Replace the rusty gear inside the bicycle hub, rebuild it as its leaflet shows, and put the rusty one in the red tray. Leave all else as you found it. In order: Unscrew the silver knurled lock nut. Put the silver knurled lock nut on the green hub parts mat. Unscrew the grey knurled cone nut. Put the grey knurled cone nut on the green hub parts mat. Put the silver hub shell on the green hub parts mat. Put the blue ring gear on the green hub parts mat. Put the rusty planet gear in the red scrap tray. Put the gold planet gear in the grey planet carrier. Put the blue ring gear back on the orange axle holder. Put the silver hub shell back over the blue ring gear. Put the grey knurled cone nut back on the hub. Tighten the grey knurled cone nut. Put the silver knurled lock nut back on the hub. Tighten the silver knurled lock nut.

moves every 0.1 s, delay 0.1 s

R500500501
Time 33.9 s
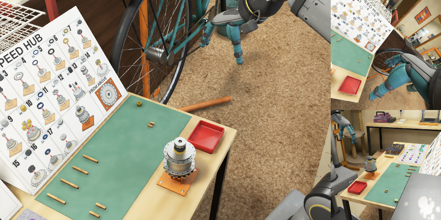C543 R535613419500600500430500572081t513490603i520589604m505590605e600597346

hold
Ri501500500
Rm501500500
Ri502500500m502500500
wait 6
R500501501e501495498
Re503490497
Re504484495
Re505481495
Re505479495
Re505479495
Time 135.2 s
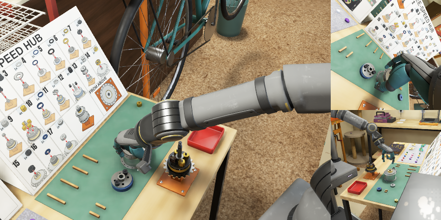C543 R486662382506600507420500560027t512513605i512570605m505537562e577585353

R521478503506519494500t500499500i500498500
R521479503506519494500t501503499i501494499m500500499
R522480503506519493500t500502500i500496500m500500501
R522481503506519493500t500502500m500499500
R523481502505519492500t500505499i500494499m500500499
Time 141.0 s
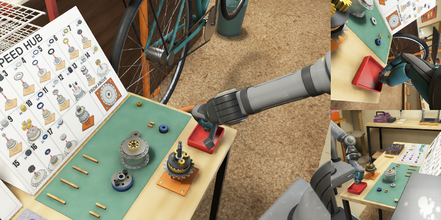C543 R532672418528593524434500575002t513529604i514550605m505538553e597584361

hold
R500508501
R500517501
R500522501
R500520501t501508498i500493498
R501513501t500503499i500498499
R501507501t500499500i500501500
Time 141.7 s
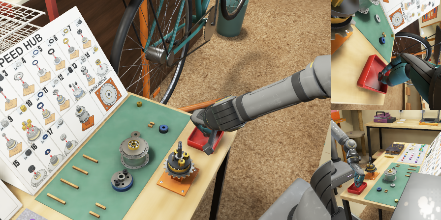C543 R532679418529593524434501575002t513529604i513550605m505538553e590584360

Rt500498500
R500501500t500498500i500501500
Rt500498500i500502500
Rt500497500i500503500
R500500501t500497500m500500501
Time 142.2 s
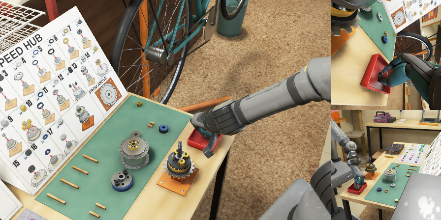C543 R532680418528593524434500575006t513527604i514553605m506538553e589584359

Rm500499504
Rt500498500m500498506
Ri499501500m500499506
R500496501m500499504
R500488501m500499503
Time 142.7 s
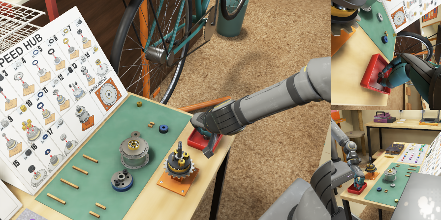C543 R532680418528593524434500575010t513523604i513555605m506536559e589584359

R498478502500501500500m500500502
R493467505500502500500m500500502
R483464512500504500500
R469466522500506500500m500501501
R457475530500507500500
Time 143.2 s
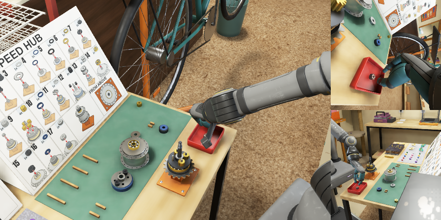C543 R529670420529593524436500577010t513523604i513556605m506536562e592584360

R448485536501508500500
R444494539501508500500
R443502540501508501500
R443510540500508501500
R444516540500507501500
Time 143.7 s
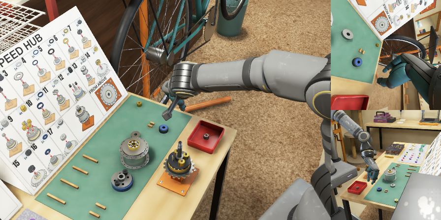C543 R508665435532593520445500584011t513523604i513556605m506537562e561591357

R447520538500507501500
R451522536501507501500
R459521530501506501500
R469518524501505501500
R480513516500503501500
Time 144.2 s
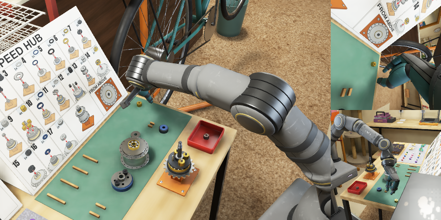C543 R488672449534593517454500589011t513523604i513556605m506537562e542610369

hold
hold
hold
hold
R499506500
R499512499
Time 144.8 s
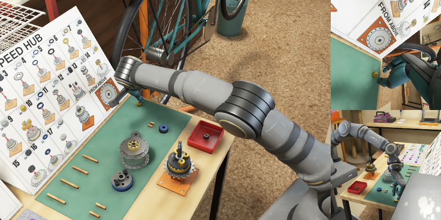C543 R484675452533593516456500590011t513523604i513556605m506537562e540613371

R499516499
R500514500t500503500i500497500
R500510501t500505500i500495500
hold
Rt500504500i501495500
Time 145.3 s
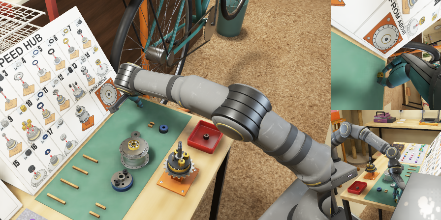C543 R484680452534593517456500590008t513525604i513554605m506537562e539615371

R501500500t500504500i501495500
R501500500t500501500i500499500
Rt500504498i500495498
Rt500508497i501491497m500500497
Rt501511496i502489496
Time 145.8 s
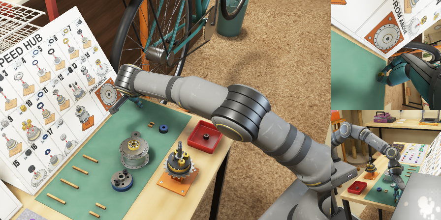C543 R484681452533593517456500590003t513528604i513550605m506537562e538615371

Rt501510497
Rt501510497m500500497
R501497500t501505499i501496499
R501492500i500497499m500500497
R502484496500501500500t501505499
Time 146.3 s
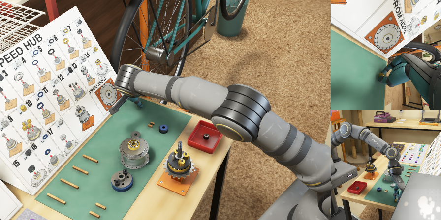C543 R484680452533593517456500590002t513528604i514549605m506537557e539615371

R505475489500502500500
R509468478500503500500
R513464466500503500500
R517463457500504500500i501495499
R519465451500504500500t500506498i501493498
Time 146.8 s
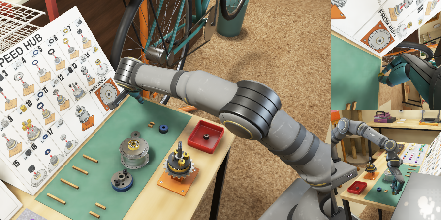C543 R486670444534593516458499591002t513529604i513550605m506537556e544606363

R521468448500504499500t500507498i501492498m500500499
R521471446500504499500t500508498i501491497m500500498e530473468
R521473445499505499500t501509497e532475471
R521474445499505499500t501510497i502490496m500501498
R522475444499505499500
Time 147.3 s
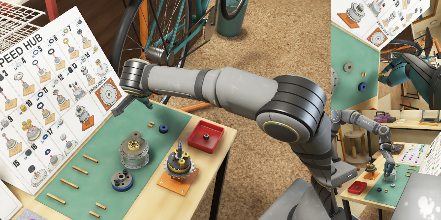C543 R494657422534593514463499593002t513529604i513549605m506537554e556594351

R522477444500504499500
R523479443500505499500m500500499
R522481442500505499500
R521484445500505499500
R519487450500504499500
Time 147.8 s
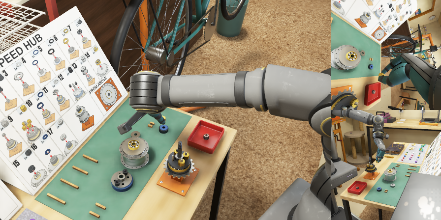C543 R503648399535593512469499595002t513529604i514549605m506538553e572587348

R516494460
R511503472499502499500
R507514485
R503525493t502508498i501493498
R501530498t501505499i500496499
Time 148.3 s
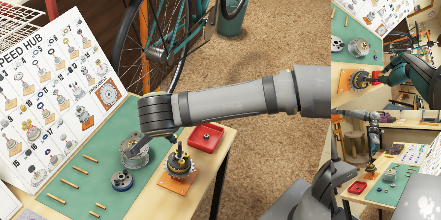C543 R508649385536593511472500596002t513529604i514549605m506538553e576585348

R500528500t502504499i500497499m500500501
R500520501t501504499m500500502
Rm500499503
R501504501
hold
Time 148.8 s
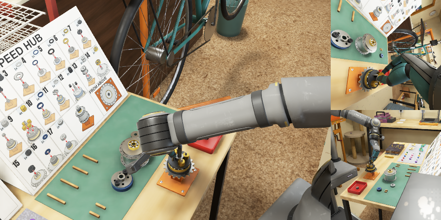C543 R508658385537593510473500596002t514529604i513550605m506537555e574586347

hold
hold
R499503502
R499506502
R499510502
R499511501
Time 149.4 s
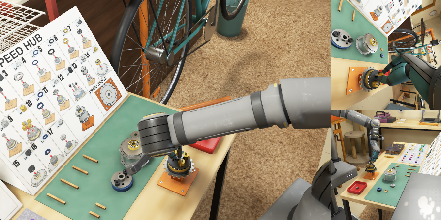C543 R508659385536593510472500596002t514529604i513550605m506537556e573586346

R500512501
R500511501
hold
hold
R500501501
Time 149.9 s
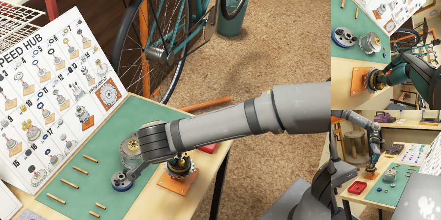C543 R508663385536593510473500596002t514529604i513550605m506537556e571587345

hold
Rt499504499
hold
Rt499502499i500498499
R501501501t501500500i500501500
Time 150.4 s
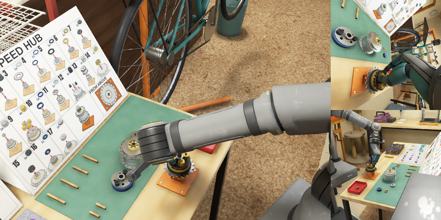C543 R507663385536593510473500596002t513529605i513550605m506537556e571587345

Rt501499500
Rt501498500i500502500
Ri500502500
Rt501497500i500503500
R500500501t501495500i500503500
hold
Rt501495500
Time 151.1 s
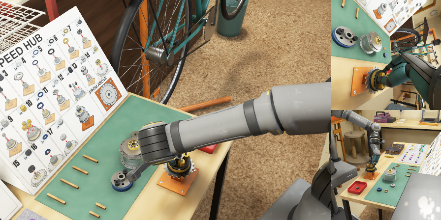C543 R508664385536593510473500596008t514525604i513554605m506537556e571587345

Rt500497500
Rm500500501
R500499501t499501500
R500492501
R500485501
R498479501500497502500m500500502
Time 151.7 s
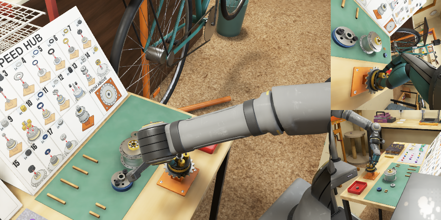C543 R507663385536593510473500596011t514522604i513555605m506537557e572587346

R494479500499492503500t499500500m499501503
R483488498497483507500
R472501497495474510500t499500500m500501503
R460515495492465513500m500500502
R453524494489458515500
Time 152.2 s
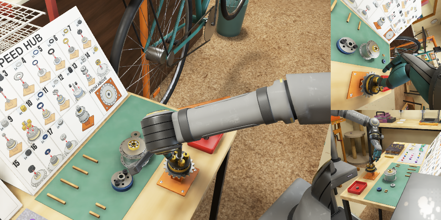C543 R501658384527595513454500589011t513523604i513555605m505538560e577585349

R449527493486455515500m500500501
R451526494484456514500m500500501
R459520497487464511500
R468514500490473509500
R481508502494484506500m500499501
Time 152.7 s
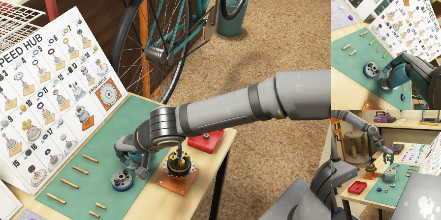C543 R482668381504600504413502549011t513523604i513555605m505537561e571586351

hold
hold
hold
hold
Ri499501500
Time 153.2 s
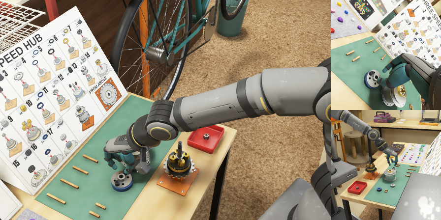C543 R478670381500600500408500540010t513523604i513555605m505536562e570587353

Rt500497501i500506501m500500503
Rt500487502i501516502m499503517
Rt500475501i504525501m498520536
R500499501t500471499i504527499m498543539
Rt500477497i505520497m501550526
Ri504510497m502534508
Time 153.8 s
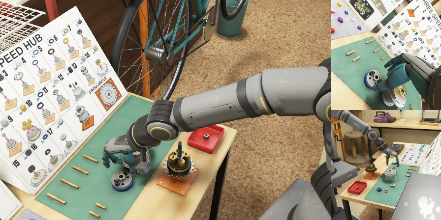C543 R478670381500600500409500540062t513498605i516583606m503562602e570587353

Rm502519500
hold
R500501501t500503501i501495501m500496500
R500507500t500509501i500491501m500495500
R500515500t500510501i500491501
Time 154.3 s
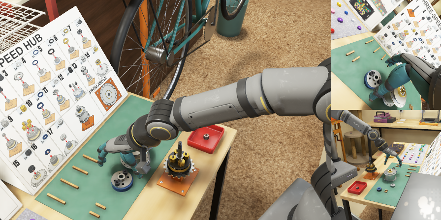C543 R478670381500600500409500540081t513491604i520586605m505586605e570587353

R500524500t500506500m500495500
R500528501t500501500m500499500
R501524501t500505501i500496501m500495500
R501518501t500503500i500497500m500498500
R501510501t500504500i500495500m500495500
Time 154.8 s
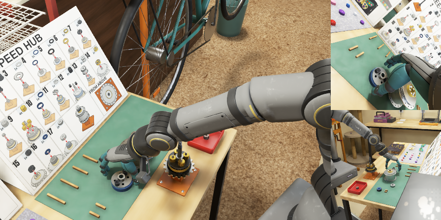C543 R478678381500600500409500540069t513499605i520579605m505581605e566589353

R500505501t500503500m500495500
R500502501t500504500i500495500m500495500
Rt500504500i500495500m500495500
Ri500495500m500495500
Rt500503500i500495500m500495500
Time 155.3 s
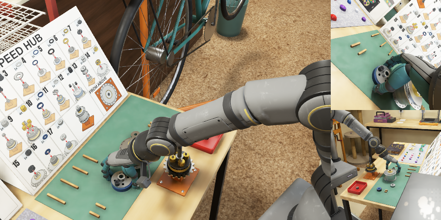C543 R478681381500600500409500540054t513505605i520571605m505574605e564589353

Rt500504500i500495500m500495500
Ri501500500m500495500
Rt500499500i500501500m500495500
Rt500502500i500498500m500499500
Rt501509500i499495500m500496499
Rt501516498i499492499m500494498
